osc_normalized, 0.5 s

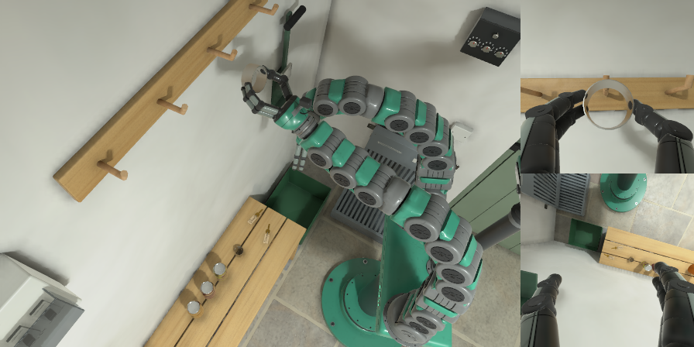R 559 -214 701, 0 0 -100, 0 100 0, 126, tips 0 -75 146, 12 74 147, -12 74 147. L 697 -81 1166, 84 -33 43, -33 -94 -6, 57, tips 0 39 146, 12 -35 147, -12 -35 147. Camera 553 539 1864, 10 -47 -88, -97 -23 2

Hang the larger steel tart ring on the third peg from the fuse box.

[0.000, 0.000, 0.000, 0.000, 0.000, 0.000, -1.00, 0.000, 0.000, 0.000, 0.000, 0.000, 0.000, 0.000, 0.000, 0.000, 0.007, -0.017, 0.240, -0.049, -0.188, 0.000, 0.34, 0.000, 0.000, 0.000, 0.000, 0.000, 0.000, 0.000, 0.000, 0.000]
